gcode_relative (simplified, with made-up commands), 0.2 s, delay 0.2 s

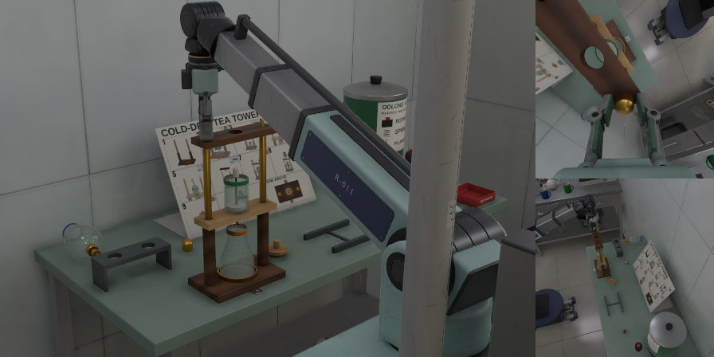R 705 -46 379, 0 0 -100, -85 53 0, 38. Base. Camera -512 799 791, 72 -60 -33, -64 -77 0

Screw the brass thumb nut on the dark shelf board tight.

G91 G1 X0.0 Y0.0 Z0.0 A0.0 B0.0 C25.7 S38.4
